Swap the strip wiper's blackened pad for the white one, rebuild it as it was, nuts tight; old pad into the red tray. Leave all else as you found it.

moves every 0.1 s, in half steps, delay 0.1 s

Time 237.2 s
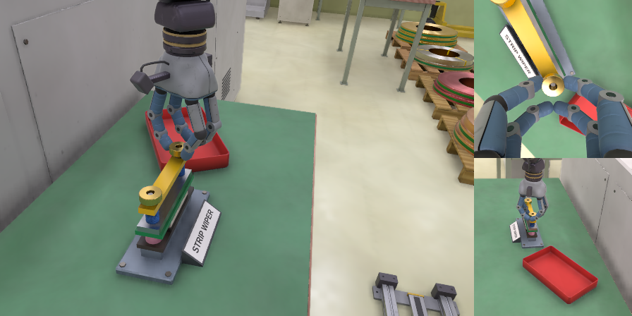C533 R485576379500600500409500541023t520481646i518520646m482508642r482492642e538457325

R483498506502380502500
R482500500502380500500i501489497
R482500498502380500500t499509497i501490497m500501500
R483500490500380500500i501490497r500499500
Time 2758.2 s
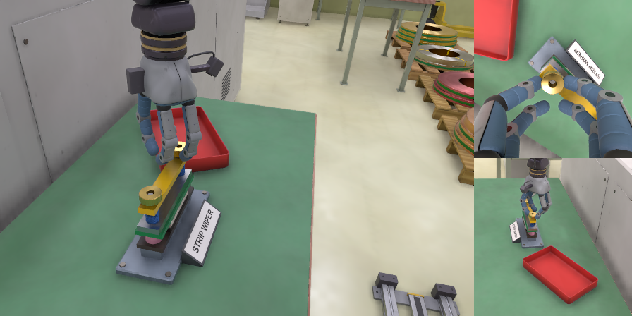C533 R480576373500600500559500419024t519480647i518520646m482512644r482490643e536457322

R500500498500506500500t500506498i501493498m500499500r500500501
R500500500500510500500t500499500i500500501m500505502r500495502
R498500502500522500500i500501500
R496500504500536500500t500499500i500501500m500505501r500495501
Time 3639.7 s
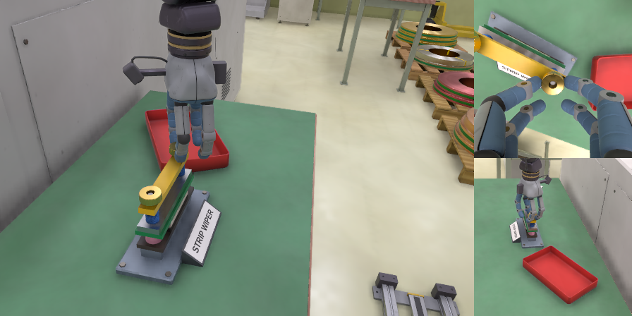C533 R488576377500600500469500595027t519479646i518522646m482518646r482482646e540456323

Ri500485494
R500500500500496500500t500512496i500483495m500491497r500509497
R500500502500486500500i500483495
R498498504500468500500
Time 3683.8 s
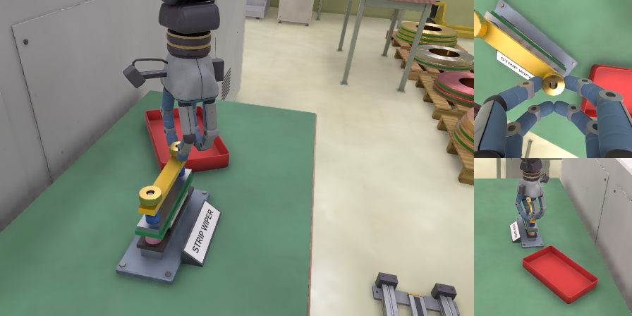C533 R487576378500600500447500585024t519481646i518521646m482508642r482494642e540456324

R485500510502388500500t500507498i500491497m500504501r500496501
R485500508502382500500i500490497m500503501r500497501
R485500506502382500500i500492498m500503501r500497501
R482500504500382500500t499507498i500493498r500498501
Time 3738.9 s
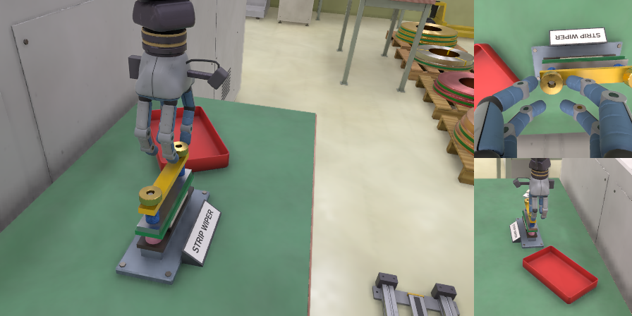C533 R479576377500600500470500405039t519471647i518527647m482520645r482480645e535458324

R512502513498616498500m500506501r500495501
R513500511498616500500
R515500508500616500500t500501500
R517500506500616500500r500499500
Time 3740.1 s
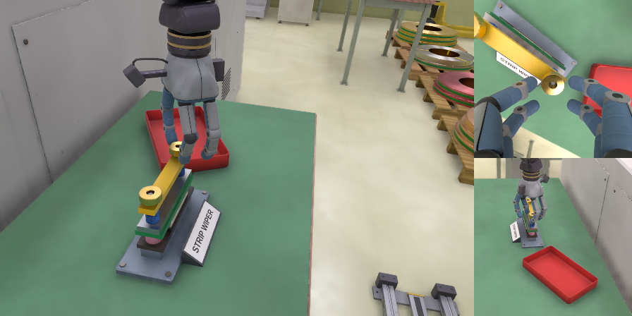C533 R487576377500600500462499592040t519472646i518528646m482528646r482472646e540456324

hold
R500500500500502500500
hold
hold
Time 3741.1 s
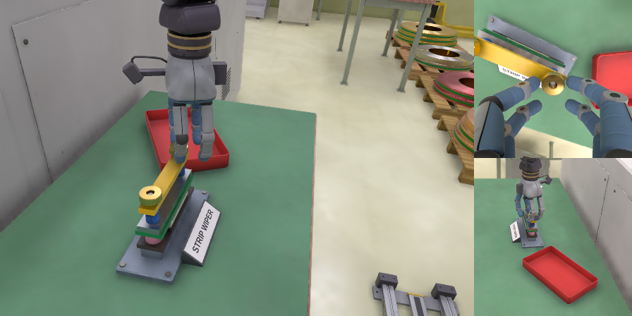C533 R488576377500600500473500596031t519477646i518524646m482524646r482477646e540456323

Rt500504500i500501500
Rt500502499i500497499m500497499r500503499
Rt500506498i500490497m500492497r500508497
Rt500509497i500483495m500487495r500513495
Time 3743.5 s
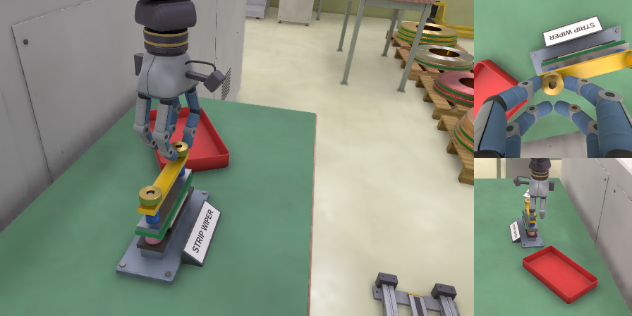C533 R479576377500600500476500403024t519480647i518520646m482507642r482493642e535458324

R498500484500394500500t499510496i501487496m500499500r500499500
R498500484500404500500t499509497i501489497m500501501r500498501
R503500488500422500500t499508497i501490497m500503501r500497501
R503500492500446500500i501490497
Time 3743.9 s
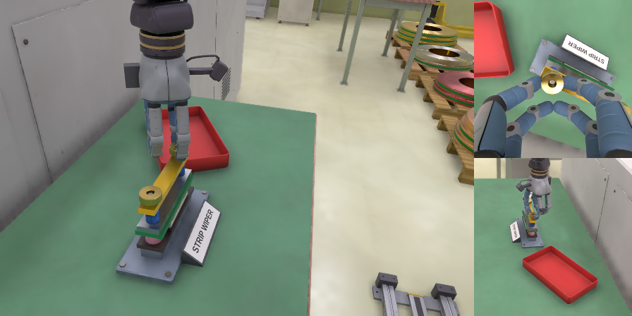C533 R479576374500600500543500410025t519479647i518520646m482508643r482492643e536457323

R504500498500474500500t499506498i501493498m500505501r500495501
Ri501494498m500504501
Rt500508497i501491497m500501500r500499500
Rt500510497i501488496m500496499r500504499
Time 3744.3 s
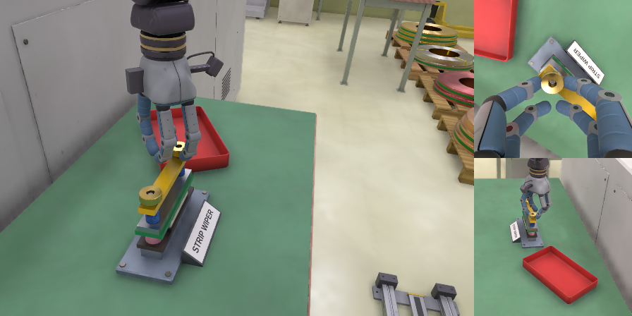C533 R480576373500600500558500418025t518479646i518520646m482512644r482488644e536457322

R500500500500504500500t500505498i501494498m500498499r500503499
R500500500500508500500t499500500i500500501m500501500r500499500
R498500502500520500500t500499500i500501500
R496500504500534500500t500499500i500501500m500503501r500496501
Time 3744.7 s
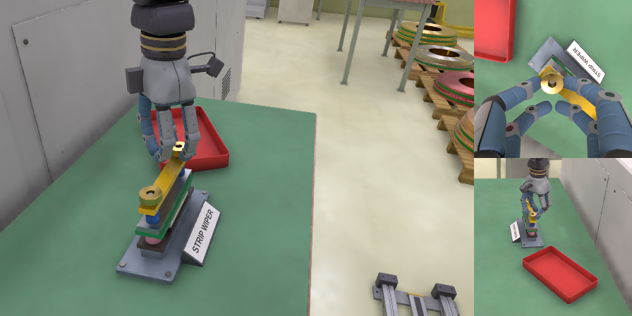C533 R480576373500600500555500416026t518478647i518521647m482511643r482490643e536457322

R497500508500560500500t500499500i500501500m500503501
R497500512500588500500t500499500i500501500r500497501
R498500516498608500500t500495500i500505500m500506501r500494501
R500500518498614500500t500493500i500506500m500511502r500488502
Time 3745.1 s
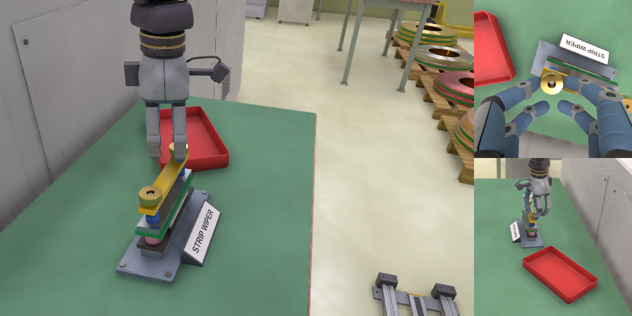C533 R479576376500600500499500400031t518476647i518523647m482514644r482486644e535458324

R504500518500616500500t500495500m500512502r500488502
R508500515500616500500t500499500m500510502r500490502
R512500513500616500500
R514500513498616500500
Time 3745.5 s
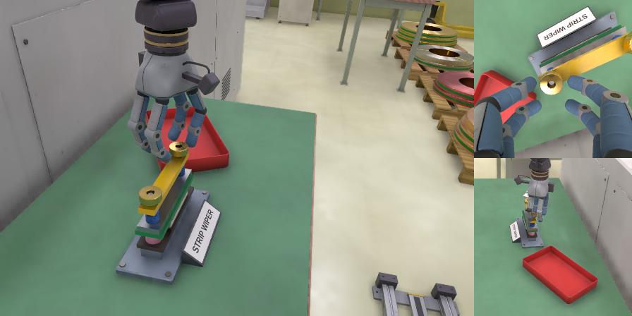C533 R480576379500600500427500432040t518472647i518528647m482526647r482474646e536458325

R515500508498616500500
R517500506498616500500m500501500r500499500
R518500502500616500500
R518502498500616498500
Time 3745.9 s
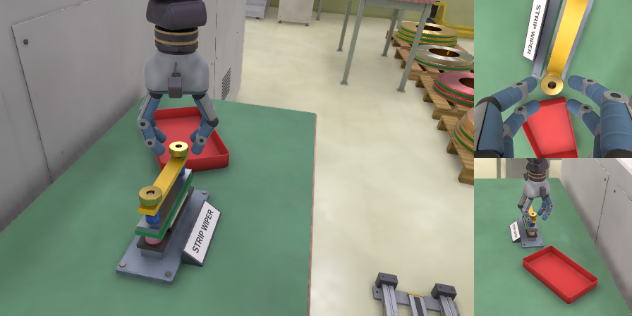C533 R484576380500600500400500506040t518472647i518528647m482527647r482472647e537458326

R517500494498616498500
R515500492498616500500
R513500488500616500500
R508500485500616500500
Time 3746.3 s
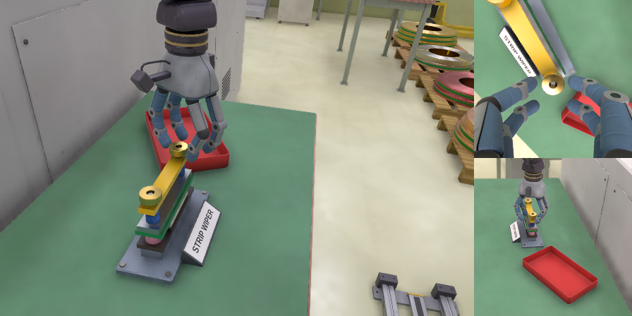C533 R487576379500600500436500577040t518472647i518528647m482528647r482472647e539456324

R506500483500616500500
R504500483498616500500
R500500484498616500500
R498500482498616500500
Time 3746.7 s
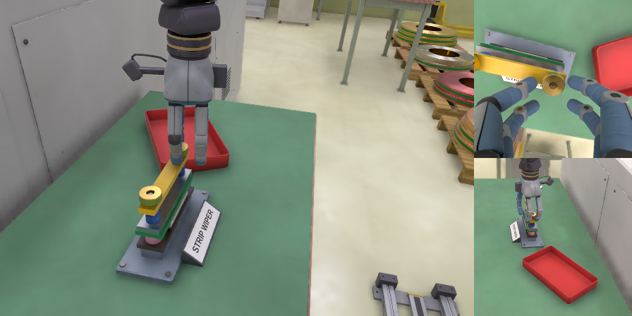C533 R488576375500600500512500599040t518472647i518528647m482528647r482472647e540455322

R494500483500616500500
R490500485500616500500
R488500487498616500500
R485502490498616500500
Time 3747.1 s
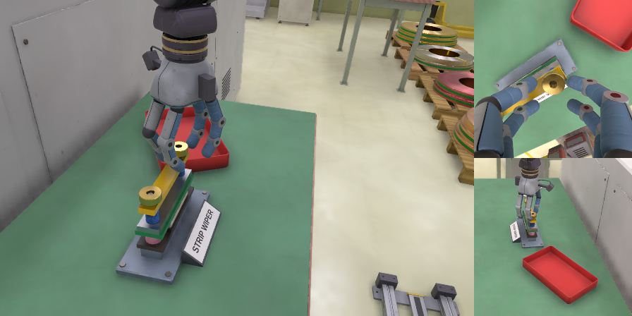C533 R486576372500600500580500560040t518472647i518528647m482528647r482472647e540455321

R483502494498616498500
R482500498498616498500
R484498502500616500500
R484500502500616500500
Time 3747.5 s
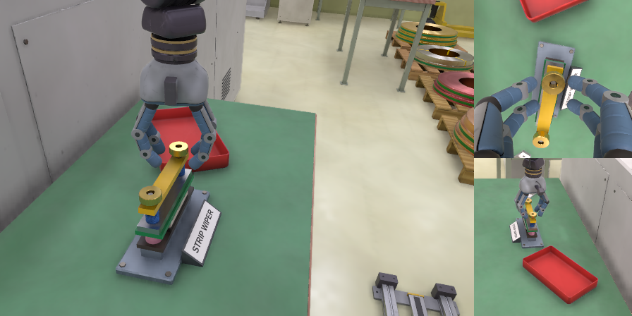C533 R483576372500600500599500483040t518472647i518528647m482528647r482472647e538455321

R486500504500590500500
R492500503498548500500
hold
R500502500500502500500
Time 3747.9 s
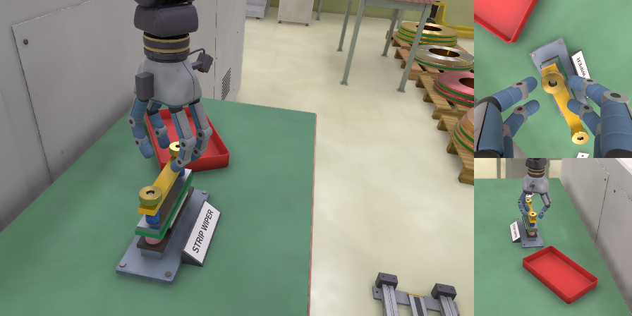C533 R481576372500600500583500445040t518472647i518528647m482528647r482472647e537456322

hold
hold
Rt500504500i500496500m500496500r500503500
Rt500506500i500494500m500495500r500505500
Rm500495500
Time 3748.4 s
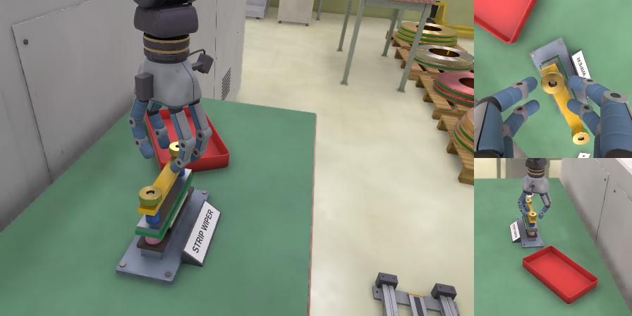C533 R481576372500600500583500445036t518474647i518526647m482526647r482473647e537456322

Rt500506500i500494500m500495500r500505500
Rt500505500i500495500m500495500r500505500
Rt500501500i500499500r500505500
Rt500504498i500493497m500495498r500505498
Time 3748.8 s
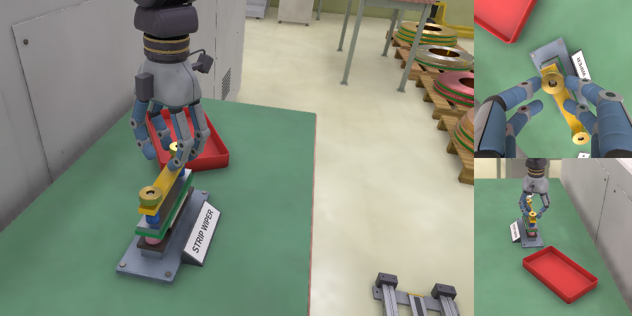C533 R481576372500600500583500445027t518479647i518522647m482520647r482479647e537456322

Rt500509496i500487495m500490496r500509496
Rt500513495i500482493m500485494r500514494
Rr500511496
R502498500500494500500i500482494
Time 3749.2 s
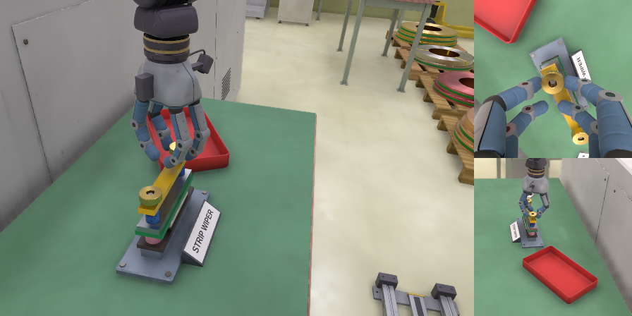C533 R481577372500600500583500445024t518480646i518520646m482509642r482490642e537456322

R502498500500486500500m500497499
R506498497500470500500
R508498497500450500500
R512498497502426500500
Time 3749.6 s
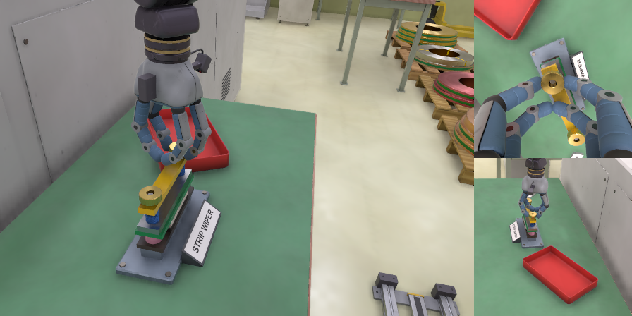C533 R481576372500600500591500457024t519480646i518520646m482506642r482493642e537456321

R514500498502402500500
R516500500502388500500i500484494m500499500r500501500
R517500504500382500500
R517498506500380500500
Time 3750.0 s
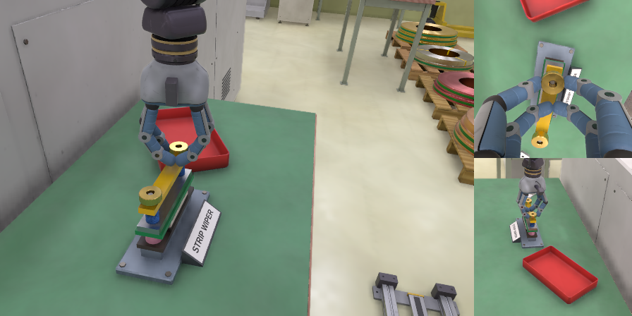C533 R484576371500600500597500524024t519480646i518520647m482506642r482492642e539455321

R514498513500380502500t499511497m500499500r500501500
R510500515502380502500t500510497i500484495m500501500
R508500515502380500500t500509497i500485495r500499500
R508500515502380500500i500487496m500502501r500498501
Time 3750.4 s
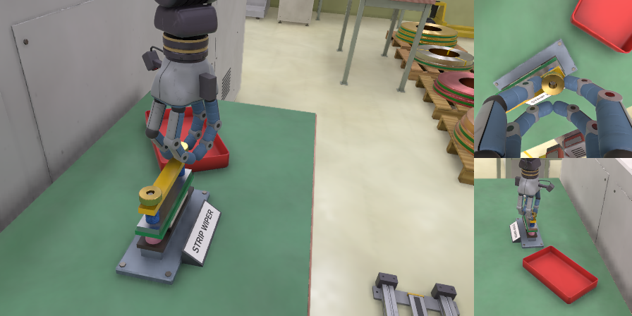C533 R487576374499600500557500582024t519480647i518520647m482507642r482492642e540455322

R502500518500382500500t499507497i501488496m500503501r500497501
R500500516500382500500t499507498i501489497m500504502r500496502
R498500516500380500500t499506498i501490497
R494500515502380500500t499508498i501488496m500501500r500499500
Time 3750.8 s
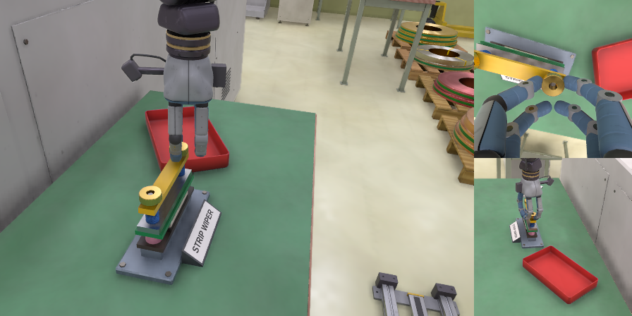C533 R487576377500600500468500595025t519480647i518521647m482510644r482489644e540456324

R489500513502380500500t499508497i501487495m500499499r500501499
R487500512502382500500t499507498i501489497m500500499r500499500
R483500508500382500500i501488496r500500501
R483500508502380500500t499509497i501486496m500498500r500502500
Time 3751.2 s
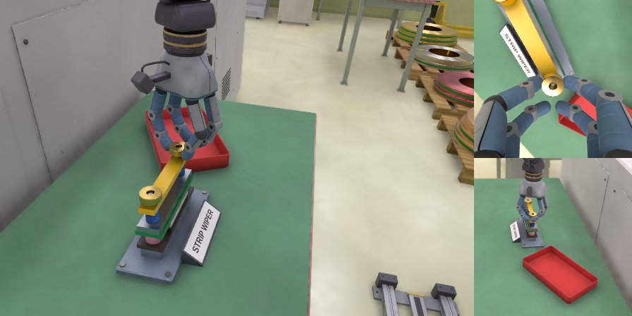C533 R485576380500600500409500541024t519480647i518520647m482510643r482489643e538457325

R482500500500380500500i501487496m500499500r500502499
R482498498502380502500t499508498i502490497m500500501r500500499
R481500496502382502500t499508497i502490497r500499500
R485500492502382500500t499507498i502492497m500503501r500496501
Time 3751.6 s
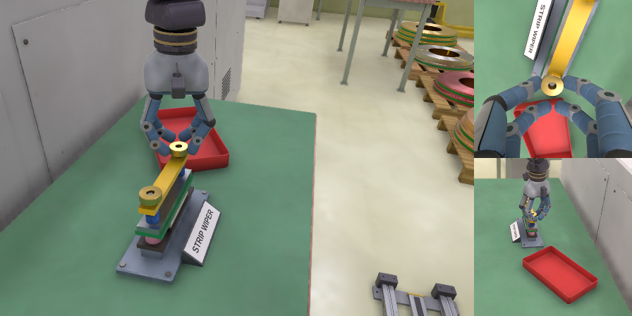C533 R482576380500600500408500460024t519480647i518520647m482510643r482490643e536458325

R485500490502382500500i502492497r500497501
R490500485500380500500t499506498i502493498m500503501r500497501
R492498483500380502500t499508497i502490497m500500499r500501500
R496500482500382500500t500511496i502487496m500496498r500504499
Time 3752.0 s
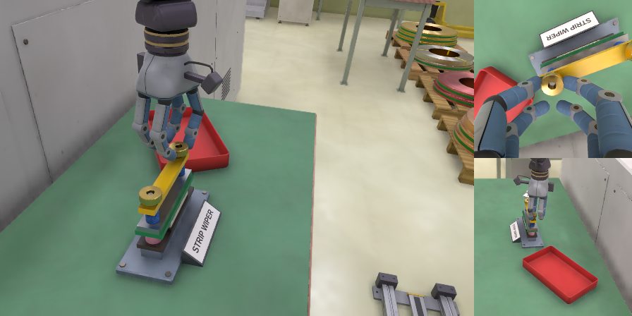C533 R479576377500600500468500405025t518479647i518520646m482512644r482487644e535458324

R500500482502382500500t500510496i502488496r500504499
R500500484502394500500t500513495i502486495m500495498r500505498
R505500487500414500500t499511497i502487496m500498500r500502499
R503500492500444500500t499512496i502486495m500498500r500502499
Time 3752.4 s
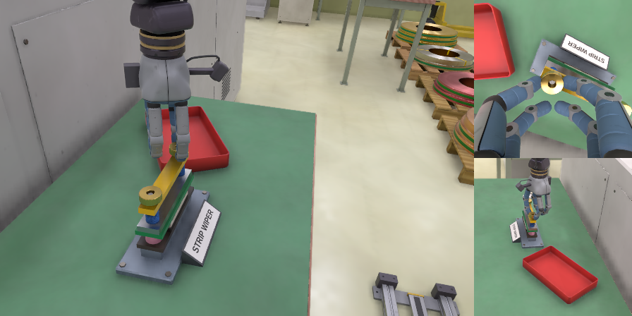C533 R479576374500600500536500407025t519479647i518520646m482509642r482490643e536457323

R499500494500474502500i502484494m500498499r500502499
Ri502486495m500499500r500501500
Rt499510496i502488496m500501500r500499500
Rt499509497i503489497m500502501r500498501
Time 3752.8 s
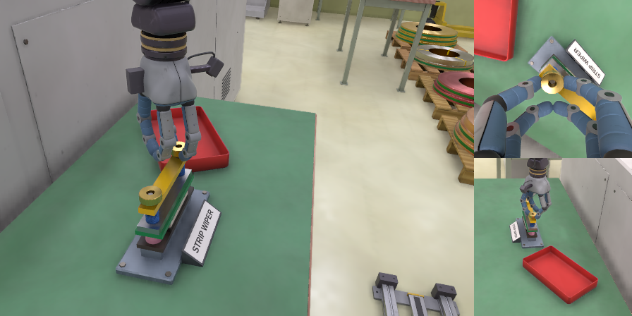C533 R480576373500600500558500418024t519480647i518520646m482507642r482492642e536457322

R500500500500502500500t500505498i501494498m500501500r500499500
R500500500500508500500t501500500i500499500m500499500r500501500
R498500502500520500500t500499500i500501500m500499500r500501500
R496500504500534500500m500500499r500500499
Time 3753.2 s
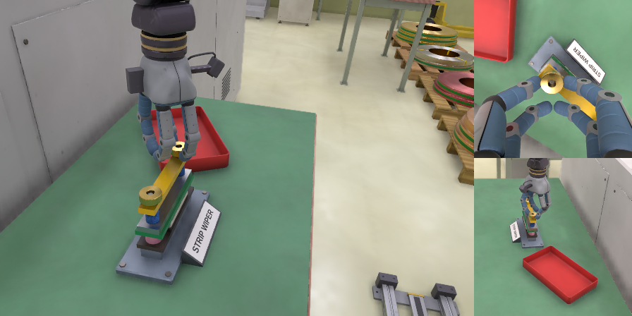C533 R479576373500600500552501415027t519478647i518520647m482507642r482492642e536457322

R497500508498558500500t499500500i500501500m500501500r500498500
R497500512498584500500t500499500i500501500m500502500
R500500516498600498500t500496500i500505500m500506501r500494501
R500500516500606498500t500492499i500507500m500515503r500486503
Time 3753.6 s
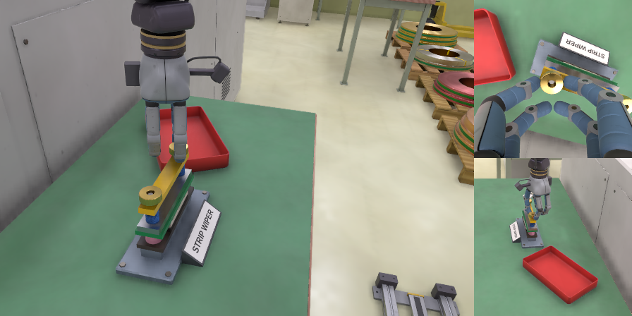C533 R479576375499600500511500401029t519477647i518522647m482508642r482490642e536457323

R504500516500608500500t500494500m500516504r500485504
R506500515500610500500t500498500i500503500m500514503r500487503
R510500515498610500500
R512502513498608500500m500504501r500496501
